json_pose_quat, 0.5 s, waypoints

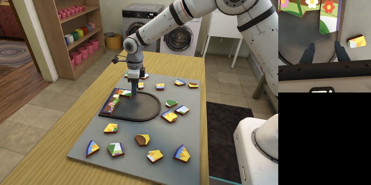R 628 -117 65, 0 0 -100, 16 -99 0, 48. Camera 423 511 539, 23 -77 -60, -96 -28 -1
{"arm": {"position": [0.628, -0.117, 0.065], "rotation": [0.002, 0.997, 0.081, 0.000], "gripper": 0.048}}

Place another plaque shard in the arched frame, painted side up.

{"arm": {"position": [0.460, -0.089, 0.061], "rotation": [0.000, 0.932, 0.362, -0.001]}}
